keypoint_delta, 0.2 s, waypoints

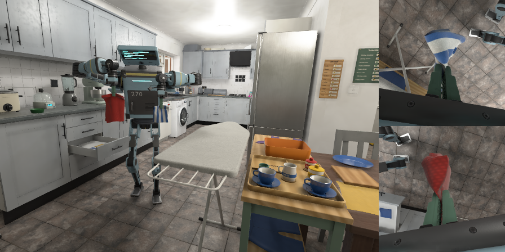R -541 84 1447, 1 100 0, 14 0 -99, 4. L -206 167 1489, 0 100 -1, -13 1 99, 4. Base. Camera 1207, 1 20 98, 100 -3 0

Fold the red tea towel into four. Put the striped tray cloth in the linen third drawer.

R501500499501500496499500505 L501500499499501505500501496 B462502443
